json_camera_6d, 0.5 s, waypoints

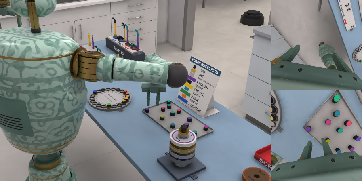R 83 60 1645, -1 88 47, 100 -1 3, 32. L -677 -338 1842, 0 88 47, 98 9 -18, 110. Base. Camera 911, 0 -88 -47
{"right": {"position": [0.083, 0.060, 1.645], "rotation": [-0.029, -0.472, 0.881, 1.000, -0.009, 0.028], "gripper": 0.032}, "left": {"position": [-0.677, -0.338, 1.842], "rotation": [0.198, -0.464, 0.863, 0.980, 0.091, -0.176], "gripper": 0.110}, "base": [0.000, 0.000, 0.000]}

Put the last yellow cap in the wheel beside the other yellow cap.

{"right": {"position": [0.128, 0.100, 1.629], "rotation": [-0.094, -0.471, 0.877, 0.996, -0.045, 0.082], "gripper": 0.032}, "left": {"position": [-0.677, -0.338, 1.843], "rotation": [0.198, -0.464, 0.863, 0.980, 0.092, -0.175], "gripper": 0.110}, "base": [0.000, 0.000, 0.000]}
